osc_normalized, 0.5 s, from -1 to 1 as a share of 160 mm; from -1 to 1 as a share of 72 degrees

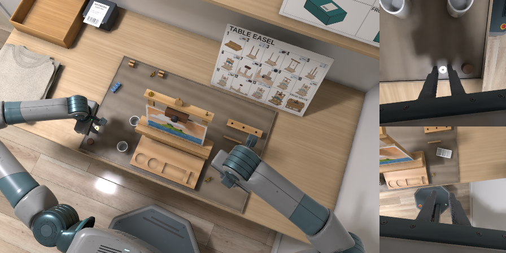R 423 -180 366, 0 0 -100, -20 -98 0, 34. L 439 399 21, 0 0 -100, -98 -17 0, 25. Camera 235 -135 1455, 25 12 -96, 43 -90 0

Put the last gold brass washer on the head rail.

[0.000, 0.000, 0.000, 0.000, 0.000, 0.000, 0.47, 0.003, -0.002, 0.000, 0.000, 0.000, 0.000, 0.78]
